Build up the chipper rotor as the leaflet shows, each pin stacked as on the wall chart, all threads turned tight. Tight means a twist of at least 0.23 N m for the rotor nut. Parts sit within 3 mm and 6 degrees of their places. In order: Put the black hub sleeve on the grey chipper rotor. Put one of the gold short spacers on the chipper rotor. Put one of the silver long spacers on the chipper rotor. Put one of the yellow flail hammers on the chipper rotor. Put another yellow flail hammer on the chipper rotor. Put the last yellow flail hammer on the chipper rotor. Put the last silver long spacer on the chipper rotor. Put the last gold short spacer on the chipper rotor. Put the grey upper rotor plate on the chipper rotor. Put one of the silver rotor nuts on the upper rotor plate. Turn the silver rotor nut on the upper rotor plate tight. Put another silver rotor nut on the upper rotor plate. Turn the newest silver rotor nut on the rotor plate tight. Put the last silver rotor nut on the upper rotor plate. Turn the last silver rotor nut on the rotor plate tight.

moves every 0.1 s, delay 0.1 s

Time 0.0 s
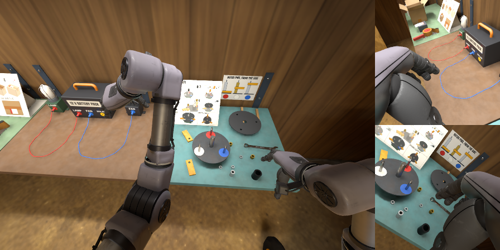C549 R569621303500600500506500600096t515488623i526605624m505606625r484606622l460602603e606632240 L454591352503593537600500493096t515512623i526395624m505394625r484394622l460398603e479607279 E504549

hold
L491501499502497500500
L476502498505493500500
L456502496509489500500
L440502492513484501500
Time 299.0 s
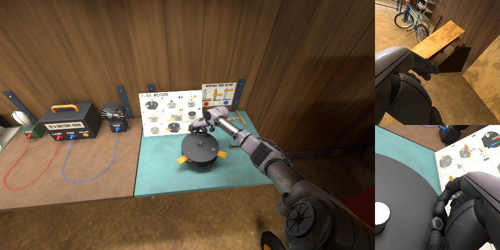C545 R520684414500600500408500540013t515527609i523566609m505543574r489540566l473538559e575624333 L363585184418557502503500600096t515512623i526395624m505394625r484394622l460398603e438630196 E442545

R501500501499519500500
R501501500500534500500i499495500
R501501499501543500500t500502500i500496500
R500500499501545500500t500502500i500501500
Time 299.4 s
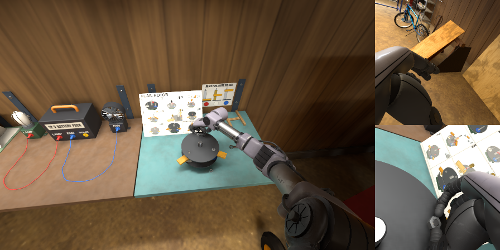C545 R520684414500600499427501568006t515531609i522561610m505543574r489540566l473538559e580628329 L363585184418557503503500600096t515512623i526395624m505394625r484394622l460398603e438630196 E442545

R500500499500548500500t501500499i500498499
R501501499500552500500t501503497i499495497m500500497r500500498l500500498
R500501499501556499500t502506496i500492496r500500497
R500501499501556499500t501504498i499495498m500500497r500500497l500500497
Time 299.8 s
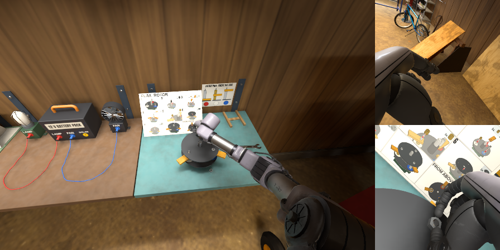C545 R521684414499600499491501600006t515531608i522560609m505544572r489540564l473538558e569637323 L363585184418557502503500600096t515512623i526395624m505394625r484394622l460398603e438630196 E442545

R500501498500557499500t502507498i500494498m500500497r500500497
R500501498500556499500t502508498m500500497r500500497l500500498
R499500498500555498500t502506498i500495498r500500498
R498500498500540498500t501502499i500499499m500500501r500500501l500500501
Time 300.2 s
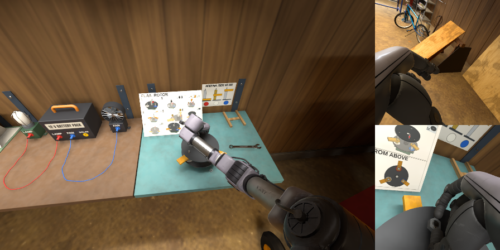C545 R521684413498600500568501574006t514530608i522558609m505544569r489540560l473538556e543635324 L363585184418557502503500600096t515512623i526395624m505394625r484394622l460398603e438630196 E442545

R498500499499523498500t501500500i500501500m500500502r500500502
R500501499499504499500t501499500i500501500l500500501
R500501500500488500500t500498500i500502500
R502502500500469500500t500498500i500502500
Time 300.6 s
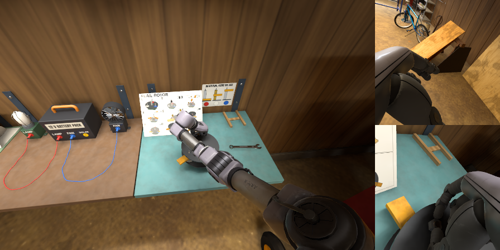C545 R520684413500600500584500554007t515530608i522559609m505544570r489540562l473538557e538632325 L363585184418557503503500600096t515512623i526395624m505394625r484394622l460398603e438630196 E442545

R501501501500452500500t500496500i500504500
R501500502500445500500
R500499502500442500500t500498500i500504500m500500501r500500501l500500501
R499499501500443501500t500500501i500503501m500500503r500500502l500500502
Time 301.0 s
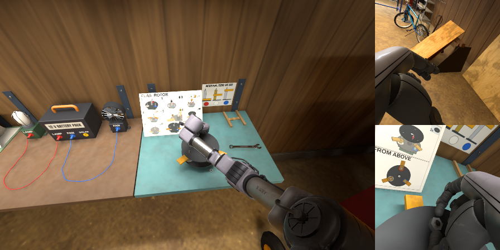C545 R521684414501600499530500595012t514526608i522563609m505544570r489540562l473538557e563639322 L363585184418557503503500600096t515512623i526395624m505394625r484394622l460398603e438629196 E442545

R498499501500443502500t501501501r500500503l500500502
R499499501500447502500m500500502
R499498501500450501500m500500501r500500502l500500501
R499498501499453501500m500500501
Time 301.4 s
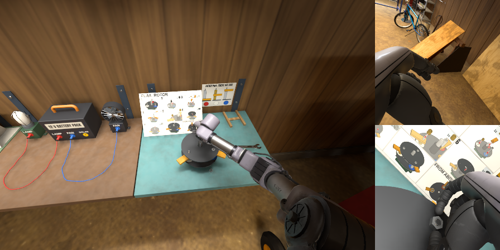C545 R520684414501600500453501588013t515527609i523566610m505543573r489540565l473538559e579631327 L363585184418557503503500600096t515512623i526395624m505394625r484394622l460398603e438630196 E442545

R499499502499455501500
R498498502500458502500t500502500i500498500
R498497501500473502500t500505500i499495500
R499498500
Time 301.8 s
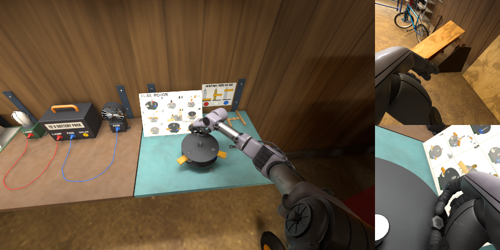C545 R520684414501600500410500544011t515528609i522564610m505543574r489540566l473538559e575624333 L363585184418557502503500600096t515512623i526395624m505394625r484394622l460398603e438630196 E442545

Ri499495500
R500500500500500500500t500499499i500499499
R500500500t501502498i500497498m500500498r500500498l500500499
Rt501506497i499495497m500500497r500500497l500500497
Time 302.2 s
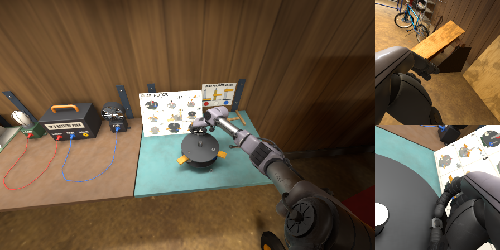C545 R520684414500600500409500541007t515530608i522560609m505544574r489540566l473538559e575624333 L363585184418557503503500600096t515512623i526395624m505394625r484394622l460398603e438630196 E442545

Rm500500497r500500497
R500500500500503500500i500495498m500500497r500500497l500500498
R501501500500518500500t501506498i500494498m500500497r500500497l500500498
R502501500500534500500t501507498i500493498m500500497r500500497l500500498
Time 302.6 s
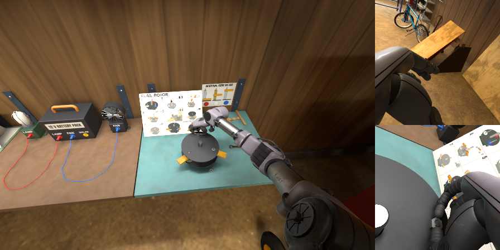C545 R520684414500600500414500551005t515532608i522559609m505544569r489540561l473538556e577625332 L363585184418557503503500600096t515512623i526395624m505394625r484394622l460398603e438630196 E442545

R502501499500542500500t501508497i499493497m500500497r500500497l500500498
R501502499500545500500
R501502499500548500500m500500497r500501498l500501498
R501502499500551500500
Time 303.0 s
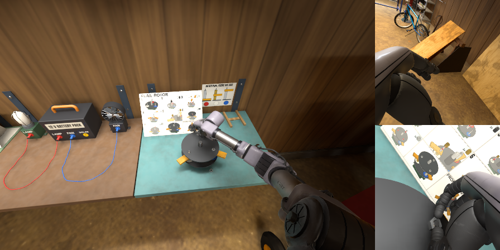C545 R520684414500600499461501592004t515532608i522559609m505544566r488541558l473538553e578632325 L363585184418557502503500600096t515512623i526395624m505394625r484394622l460398603e438630196 E442545

R501502499500556499500
R501502499500558499500m500501498r500501498l500501499
R501502499500557499500
R501502498500556499500
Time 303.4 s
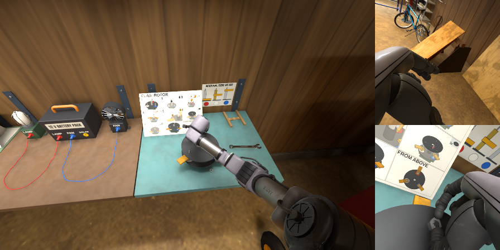C545 R521684414499600499542501591005t514531608i522558609m505545563r488542556l472539552e556639322 L363585184418557502503500600096t515512623i526395624m505394625r484394622l460398603e438630196 E442545

R500502498500554498500t502506498i500495498r500501500l500501499
R500501498500541498500t501502499i500499499r500500501l500500499
R499501498500524499500t501500500i500501500l500499500
R500501499500504499500t500499500i500501500l500499501
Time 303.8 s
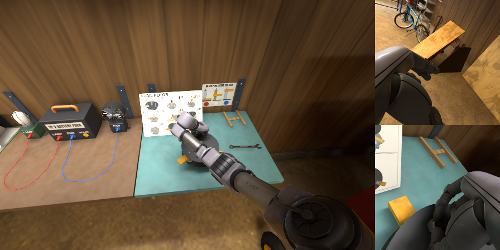C545 R521684413499600500586501552005t514531607i522558608m505545563r488542557l472539551e536631326 L363585184418557502503500600096t515512623i526395624m505394625r484394622l460398603e438630196 E442545

R500501500499488499500i500502500
R501501501499469500500t500498500
R501501502500452500500t500497500i500503500
R501501501500444500500t500496500i500504500
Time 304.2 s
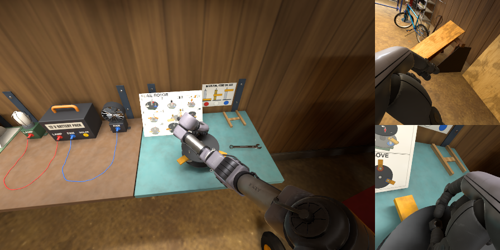C545 R521684414500600499558500581009t514529607i522560609m505545563r488542557l473539552e549637323 L363585184418557503503500600096t515512623i526395624m505394625r484394622l460398603e438630196 E442545

R500500501500443501500
R499498502500442502500t500499501i500503501m500499504r500499502l500499502
R499499501500443502500t501501501i500502501m500500506r500499505l500499505
R499499501500446501500t501501501i500502501m500500506r500498506
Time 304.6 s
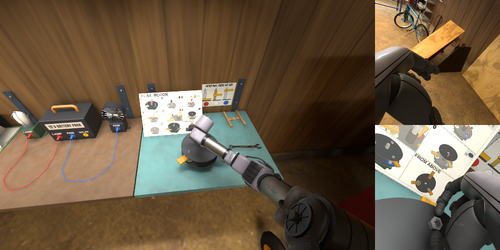C545 R520684414501600499479501598013t514527608i522564609m505544567r488541559l473538554e574635324 L363585184418557503503500600096t515512623i526395624m505394625r484394622l460398603e438630196 E442545

R498499501500450501500m500500506r500499506l500500504
R498498501500452502500m500499505l500500503
R499498501499454502500r500500502
R500498501499459501500t500502500i500498500m500500502r500500502
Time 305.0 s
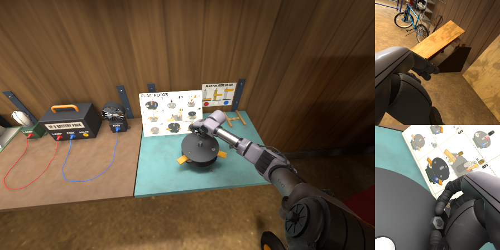C545 R520685414501600500420501561012t515527609i523566610m505543573r489540565l473538559e579626330 L363585184418557503503500600096t515512623i526395624m505394625r484394622l460398603e438630196 E442545

R498498501500474502500t500505500i499495500r500500501
hold
Ri499495500
Rt501499499i500499499
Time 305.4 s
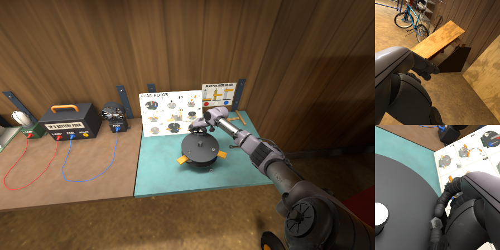C545 R520684414500600500409500541006t515531609i522560610m505544574r489540566l473538559e575624333 L363585184418557502503500600096t515512623i526395624m505394625r484394622l460398603e438630196 E442545

Rt501501498i500497498m500500498r500500498l500500499
Rt501505497i500495496m500500497r500500497l500500497
Rt501508497i500492496m500500497r500500497
R500500500500503499500t500505499i499495498m500500497r500500497l500500498
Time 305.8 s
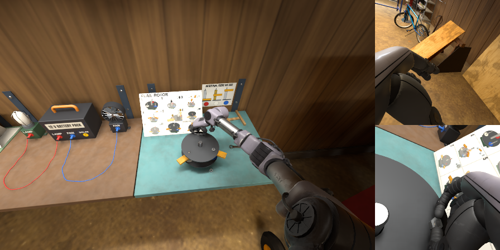C545 R520684414500600500409500541005t516532607i522559608m505544571r489540563l473538557e575624333 L363585184418557503503500600096t515512623i526395624m505394625r484394622l460398603e438630196 E442545

R501500500500518499500t501506499i500494498m500500497r500500497l500500498
R502501500500533500500t501507498i500493497m500500497r500500497l500500498
R502501500500542500500t501508498i499492497m500500497r500500497l500500498
R502501499500545500500t501508497m500500497r500501497l500501498
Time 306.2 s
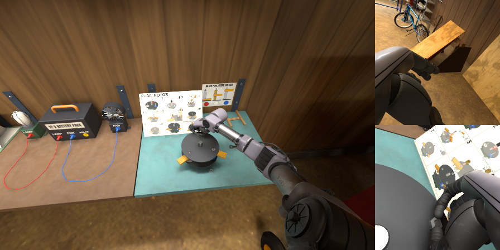C545 R520684414500600499433501574004t516532608i522559609m505544568r489540559l473538554e580628329 L363585184418557503503500600096t515512623i526395624m505394625r484394622l460398603e438630196 E442545

R502502499501547500500
R502502499501552500500m500500497r500501498l500501498
R502502499500556500500
R502502499500556499500
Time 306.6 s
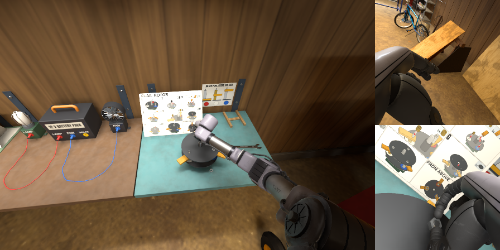C545 R520684414499600499501501600004t516532608i522558610m505544564r488541557l472539552e570637323 L363585184418557502503500600096t515512623i526395624m505394625r484394622l460398603e438630196 E442545

R501502499500558499500t501507497i500493496m500501499r500502499l500501499
R501502498500557499500
R501502498500554498500t501506498i500495497r500501500
R500502498499541498500t501502500i500499500r500499500
